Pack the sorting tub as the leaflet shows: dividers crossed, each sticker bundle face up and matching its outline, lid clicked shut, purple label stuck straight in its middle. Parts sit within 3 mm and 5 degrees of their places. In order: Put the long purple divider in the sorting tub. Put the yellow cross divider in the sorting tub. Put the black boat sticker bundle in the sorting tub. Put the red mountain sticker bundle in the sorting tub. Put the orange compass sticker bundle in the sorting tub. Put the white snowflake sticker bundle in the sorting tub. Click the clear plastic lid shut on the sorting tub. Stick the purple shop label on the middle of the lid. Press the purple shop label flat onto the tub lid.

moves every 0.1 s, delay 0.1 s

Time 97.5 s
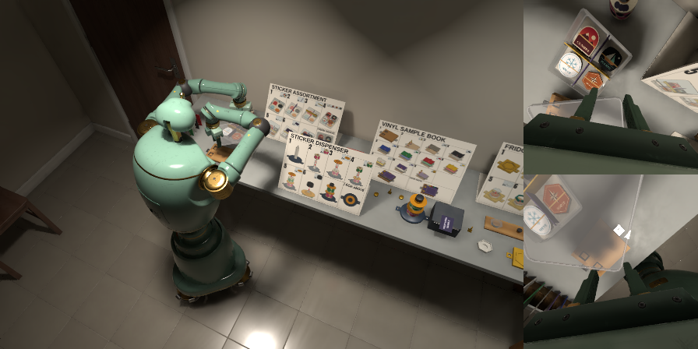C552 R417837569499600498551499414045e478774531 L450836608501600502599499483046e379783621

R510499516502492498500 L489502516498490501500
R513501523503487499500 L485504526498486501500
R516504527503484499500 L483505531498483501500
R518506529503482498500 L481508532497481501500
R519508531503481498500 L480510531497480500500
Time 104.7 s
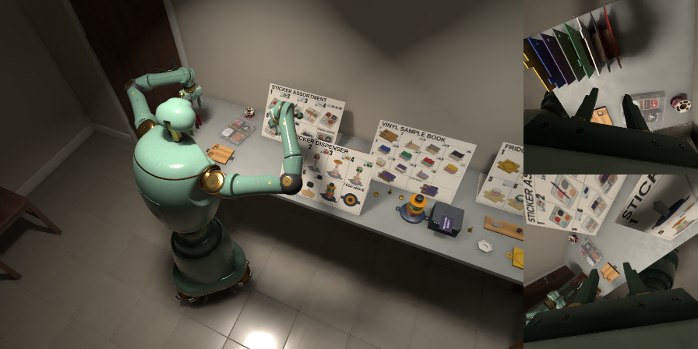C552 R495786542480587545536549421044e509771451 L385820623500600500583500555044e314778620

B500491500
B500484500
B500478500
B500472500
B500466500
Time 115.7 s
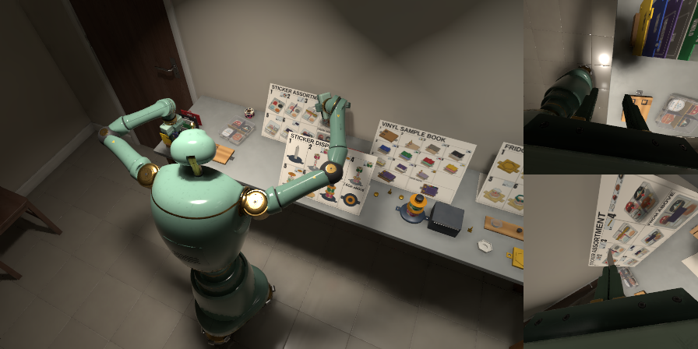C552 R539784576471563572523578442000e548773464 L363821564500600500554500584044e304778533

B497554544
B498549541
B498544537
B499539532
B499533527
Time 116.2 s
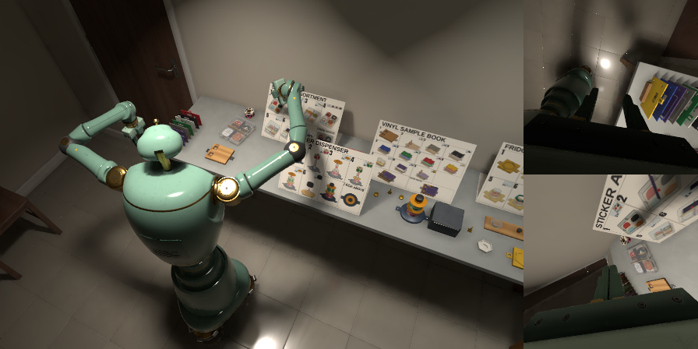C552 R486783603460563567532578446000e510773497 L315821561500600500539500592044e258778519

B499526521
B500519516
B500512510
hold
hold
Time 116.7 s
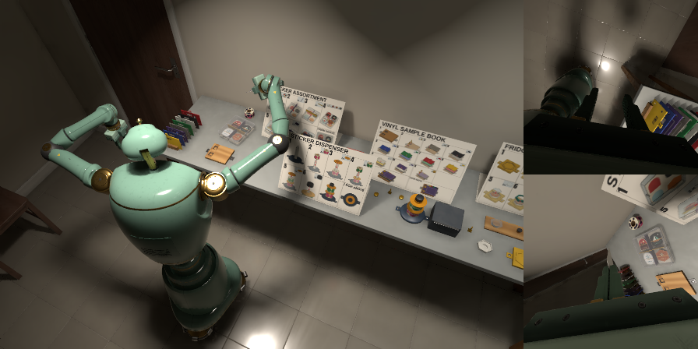C552 R469783609457563565535578448000e498773504 L300821559500600500534500594044e245778514

hold
hold
hold
hold
hold
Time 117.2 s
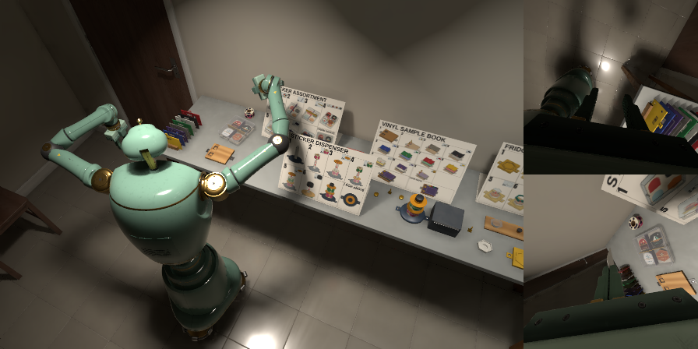C552 R469783609456563565535578448000e498773504 L300821559500600500534500594044e245778514

R492511502500498500500
R483524505499496499500
R476537508498494498500
R472545510498492498500
R471551510498491498500
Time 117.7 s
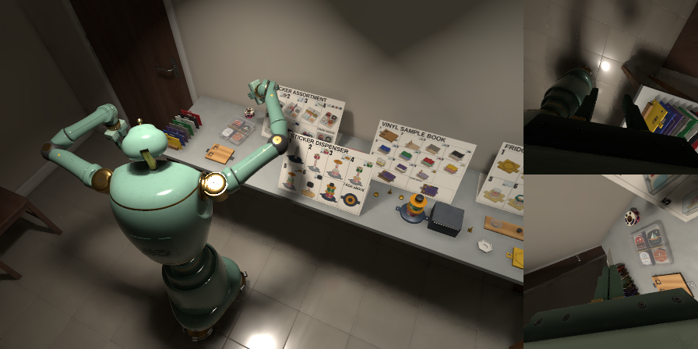C552 R461796612453565560540576449000e498777507 L300821559500600500534500594044e245778514

R471554509498491498500
R473555508498491498500
R475554508498492498500
R477552507498492498500
R480546506498493498500
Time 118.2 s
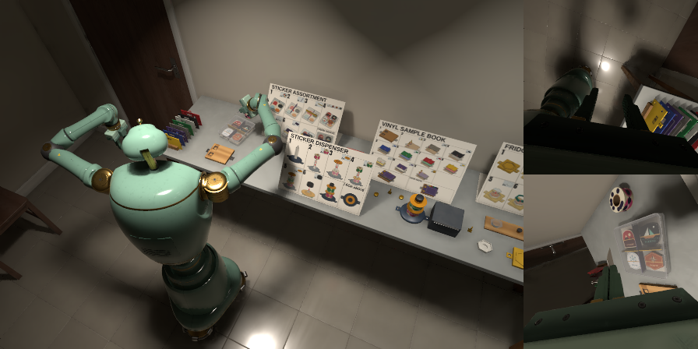C552 R446826616446569549551573454000e492788517 L301820559500600500534500594044e245778514

R485537504499495499500
R489528503499496499500
R494515501
hold
hold
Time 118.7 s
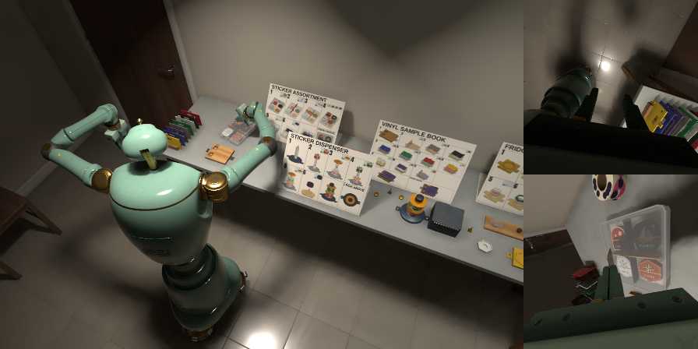C552 R439842618444571543556571457000e485797523 L300821559500600500534500594044e245778514

hold
R502507496501499500500
R504514493501498500500
R504515494500498500500
R502513497
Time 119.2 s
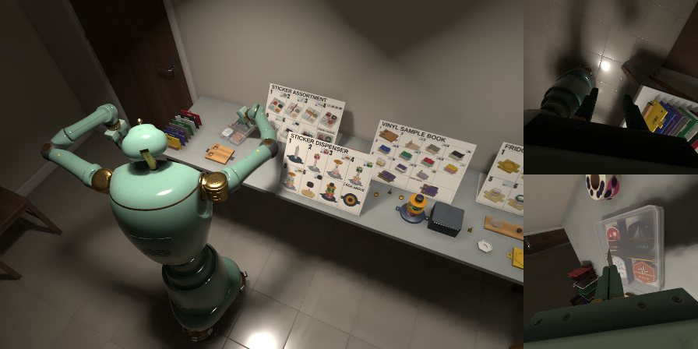C552 R441846616443570542557571458000e487799522 L301821559500600500534500594044e245778514

R500512499
R500511499e499502500
R501506499
hold
hold
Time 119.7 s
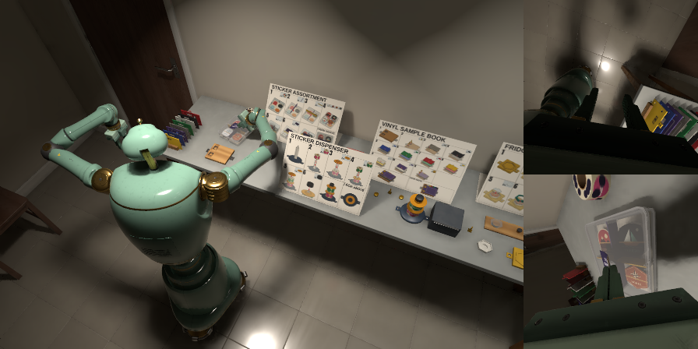C552 R441851616443571542557571459000e486801521 L300820559500600500534500594044e245778514

R500499500
hold
R499501499
R499502499
R499503499
R500504500
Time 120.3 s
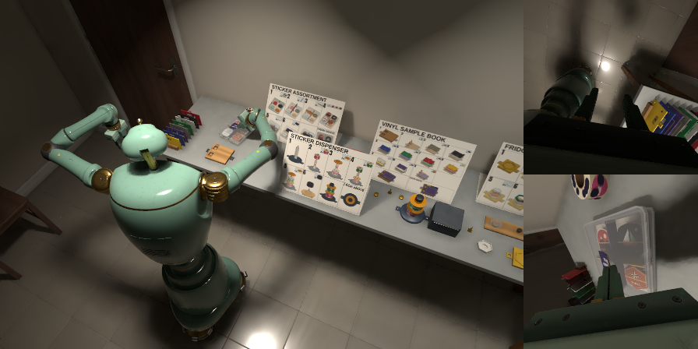C552 R441852615443571542557571458000e486801521 L300821559500600500534500594044e245778514

R500505500
R500505499
R500505499
R500504499
R500502499
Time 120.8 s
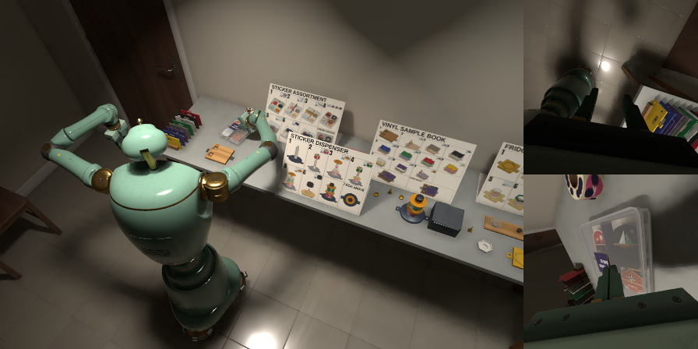C552 R441855615443571542557571458000e486803522 L300821559500600500534500594044e245778514

hold
hold
R500499500500500500512
hold
hold
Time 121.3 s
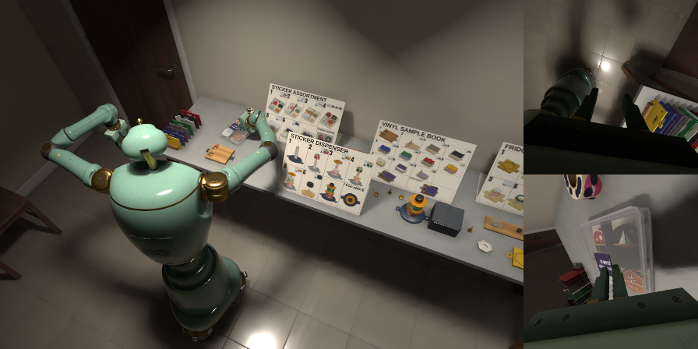C552 R441855616443570542557571459012e486803522 L300820559500600500534500594044e245778514

hold
R501500498
R504496496
R507491494
R508488494
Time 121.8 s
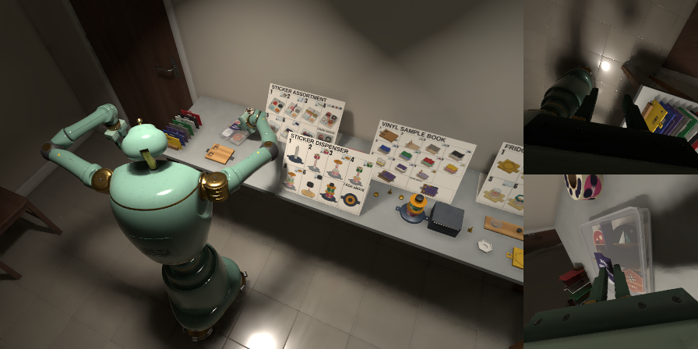C552 R442854615443571542557571459012e487803521 L300821559500600500534500594044e245778514

R507489494
R504493496
hold
hold
hold
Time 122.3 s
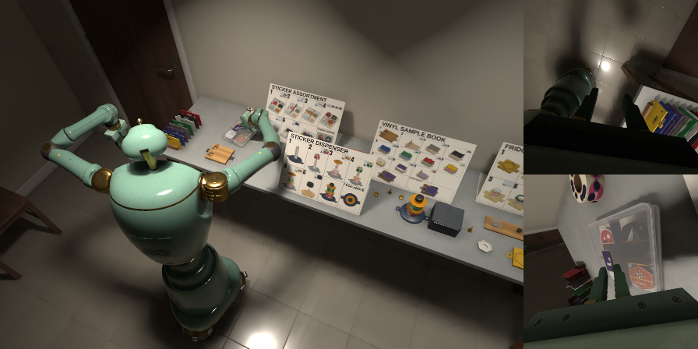C552 R444851613443571542557571458012e489800518 L300821559500600500534500594044e245778514

hold
hold
R499499500
hold
hold
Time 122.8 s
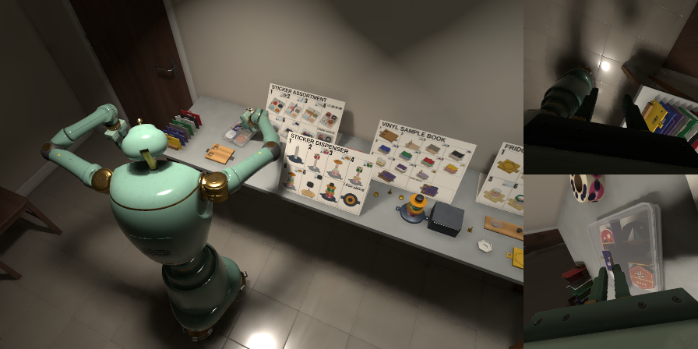C552 R444851613443571542557571458012e489800519 L300821559500600500534500594044e245778514

hold
R501502498499500498500
R502504497498500497500
R502505498498500496500
R501506499497500496500
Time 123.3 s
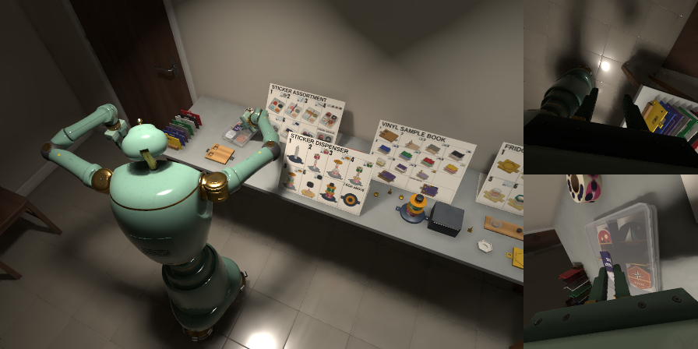C552 R445852612445573540559568457012e489800519 L300821559500600500534500594044e245778514

R501506499
R501505499499500498500
R500505499
R499503500
R500503500
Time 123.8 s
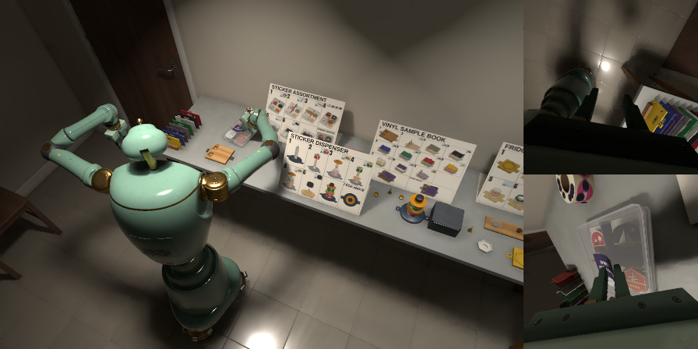C552 R445855612448576538562565456012e488800520 L300821559500600500534500594044e245778514

R500502500
hold
hold
R501501499
hold
R503500497
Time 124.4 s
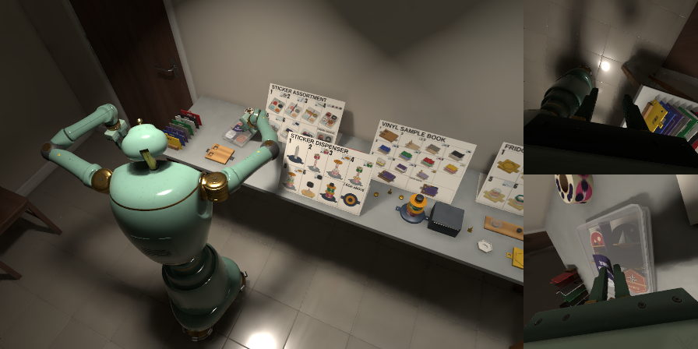C552 R445855612448576538562565456012e488800520 L300821559500600500534500594044e245778514

R505500496
R506500496
R505500496
hold
hold
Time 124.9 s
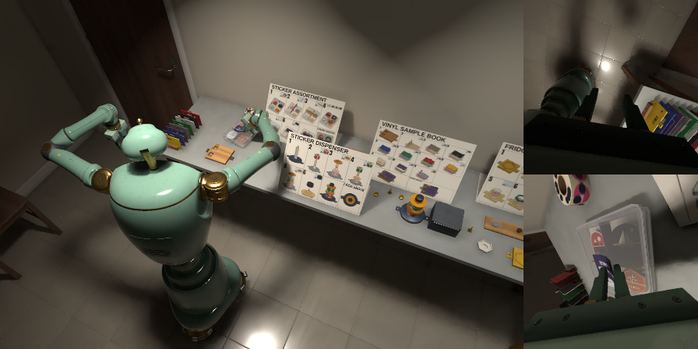C552 R447855611448576539562565456012e489800519 L300821559500600500534500594044e245778514

hold
R500499499498500497500
R500498499496500495500
R500498499496500495500
R501498499496500495500
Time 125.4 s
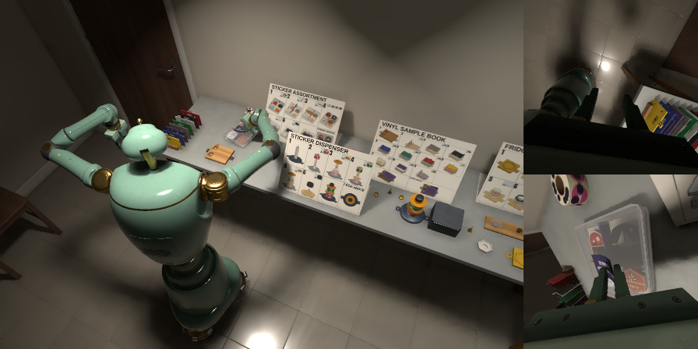C552 R447855610451579536564561454012e489798520 L301821559500600500534500594044e245778514

R503499498
R504499497
hold
hold
hold
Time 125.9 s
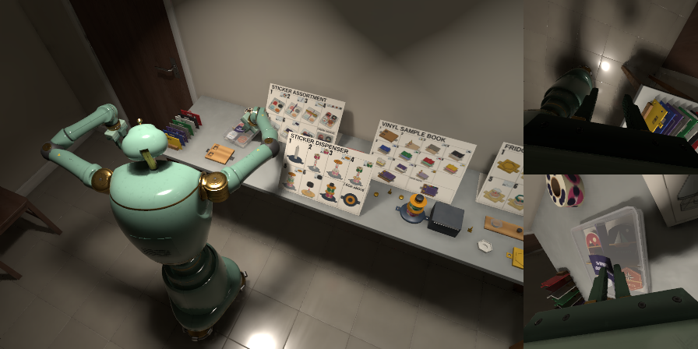C552 R449855610455583533567556452012e488796520 L301820559500600500534500594044e245778514

R502499498
R505499496
R507499495
R506498495
R505496495502500502500
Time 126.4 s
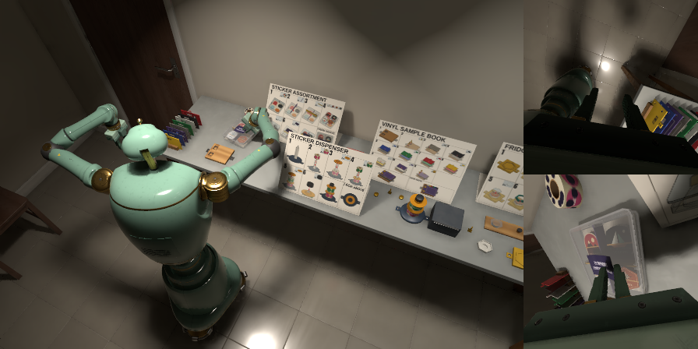C552 R451855609455583534567556452012e489796519 L301820559500600500534500594044e245778514

R504494496503500504500
R502495498502500503500
R501498499
hold
hold
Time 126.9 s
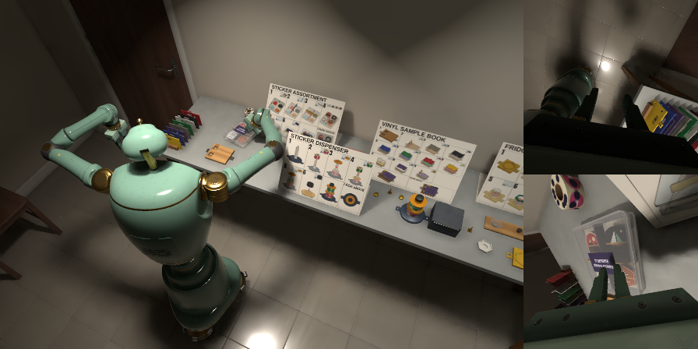C552 R452853607452580536565560453012e492797516 L301820559500600500534500594044e245778514

R492499505501500501500
R484499512
R478499516501500502500
R477499517502500502500
R478500515502500502500
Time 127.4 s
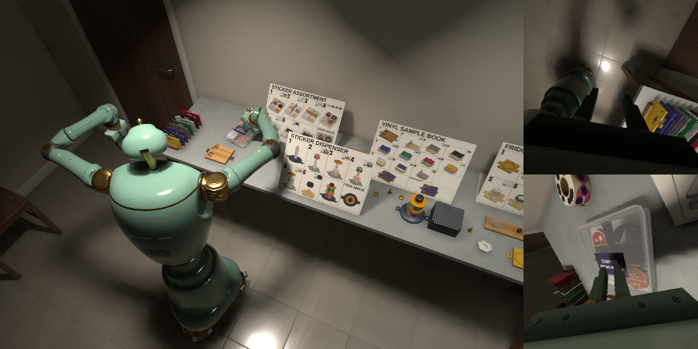C552 R446853612450578537564562454012e488798520 L300821559500600500534500594044e245778514

R480501513
R486503510501500501500
R493506506
R497508502
R499508500
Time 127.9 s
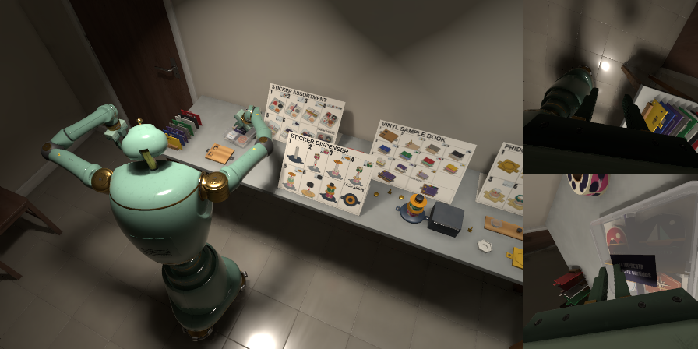C552 R437855618448577538562564455012e481800526 L300821559500600500534500594044e245778514

R500507499
R500505499
R500500499
R501495498
R509493492498500498500
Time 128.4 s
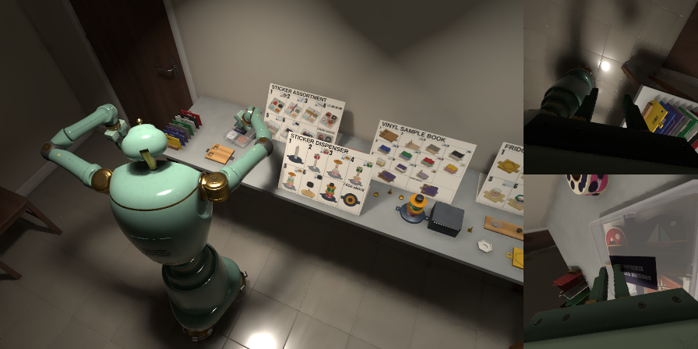C552 R437855618448576538562565456012e481801526 L300821559500600500534500594044e245778514

R516495488498500497500
R512500491
R506506496
R501509498
R500508499
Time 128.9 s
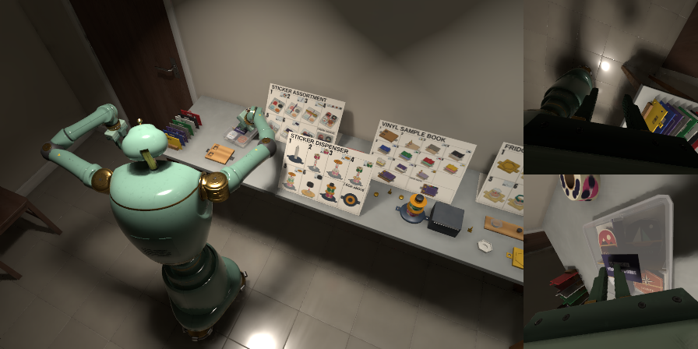C552 R442855614450578537564562454012e484799523 L301820559500600500534500594044e245778514

R500507499
R500506499
R500500499
R501495498498500499500
R508494493497500497500
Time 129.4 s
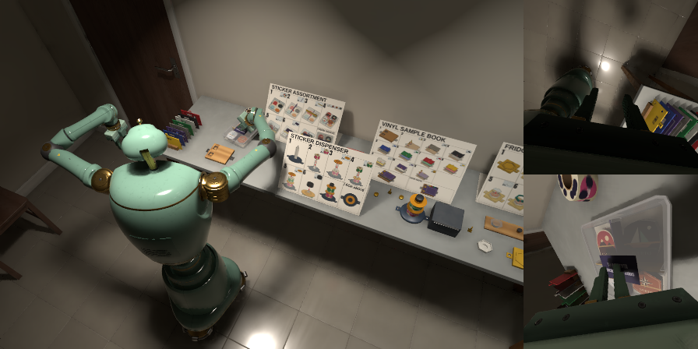C552 R442855614450578537564562455011e485800523 L300821559500600500534500594044e245778514

R515495488497500496500
R513501491498500497500e506493495
R506505496
R501508499
R500508499
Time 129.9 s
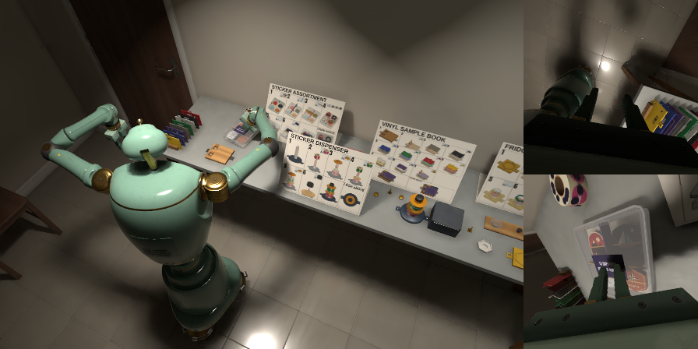C552 R447855611454582534567557452012e487797521 L301821559500600500534500594044e245778514

R500507499
hold
R499507500
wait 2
R499501500
R501495498
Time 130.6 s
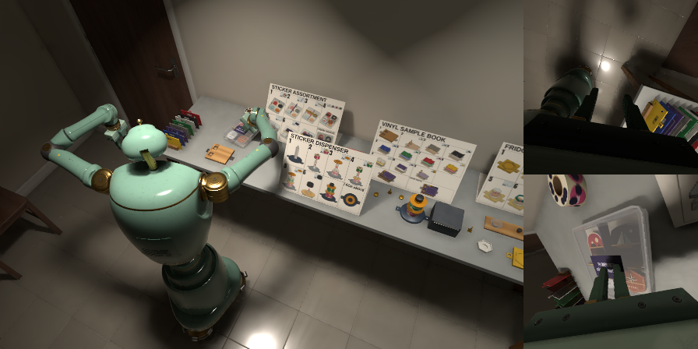C552 R447856611454582535566558453011e487797521 L300820559500600500534500594044e245778514

R509494492498500498500
R517496487497500496500
R514501489498500497500
R506505495
R502506499
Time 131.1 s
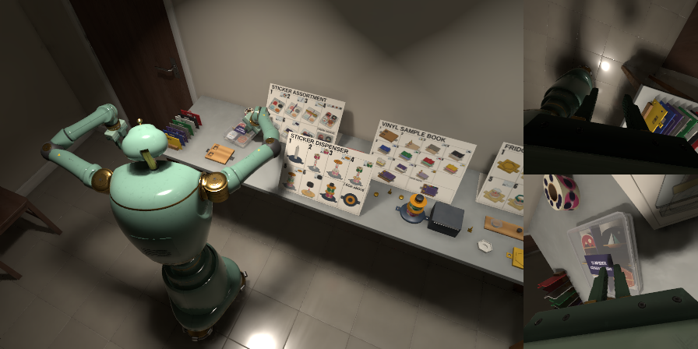C552 R452854607457584532569554451012e490795519 L301820559500600500534500594044e245778514

R500504500
R499503500
hold
R497503502
R494502504
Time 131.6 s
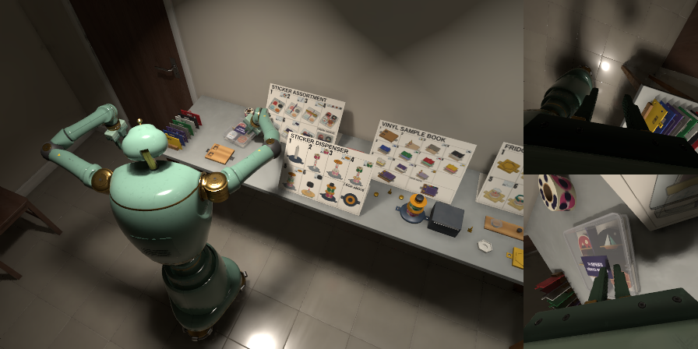C552 R453856607457584532569553451012e490796519 L301820559500600500534500594044e245778514

R492503505
R490503506
R490502506
R490502506
R492502505
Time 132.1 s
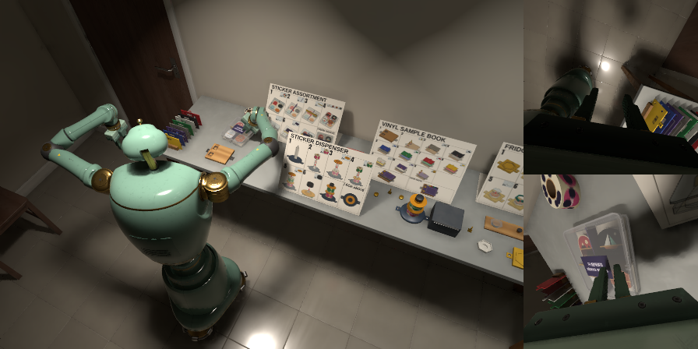C552 R449856609457585532569553451012e487796521 L300820559500600500534500594044e245778514

R494503504
R496503502
R497502501
hold
hold
hold
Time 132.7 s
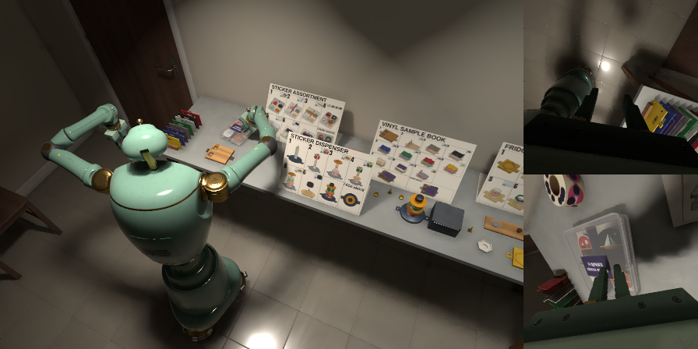C552 R447856611457585532569553451012e485796523 L301820559500600500534500594044e245778514

R498493500
R498482499
R498469493
R498461485500500500540
R497461474500500500540
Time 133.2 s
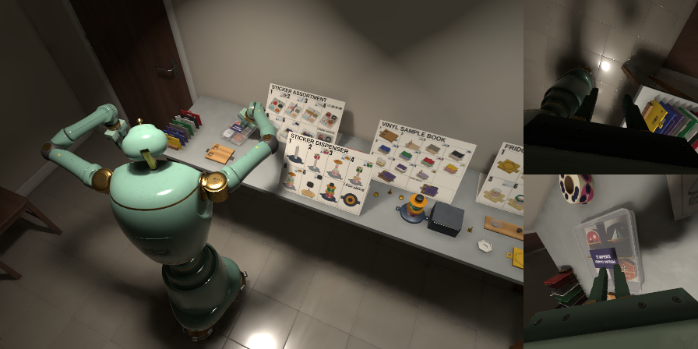C552 R446846609457585532569553451012e487792522 L300821559500600500534500594044e245778514

R496466467500499500540
R496474471499499500519
R497483480
R498492490
hold
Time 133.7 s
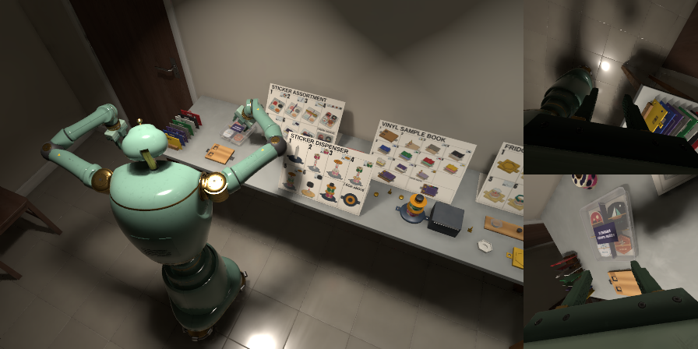C552 R445832596458585532569553451069e496784511 L300820559500600500534500594044e245778514

hold
hold
hold
hold
hold
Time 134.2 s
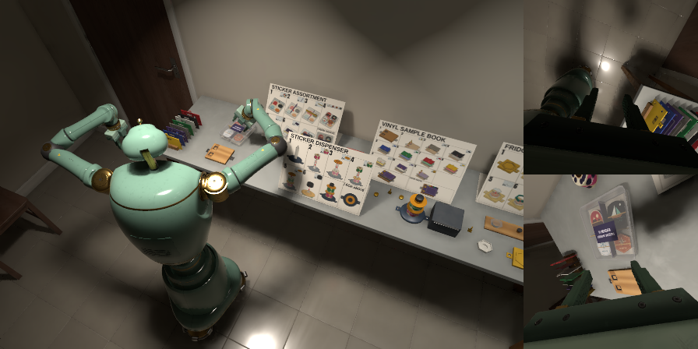C552 R445832596458585531569553451069e496784511 L300820559500600500534500594044e245778514

hold
hold
hold
hold
hold
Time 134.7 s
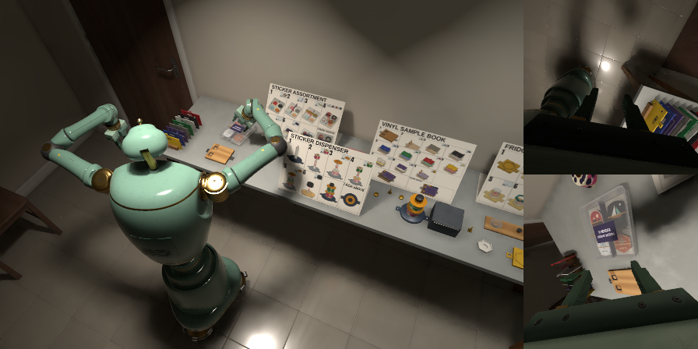C552 R445832596458585531569553451069e496784511 L300820559500600500534500594044e245778514

done
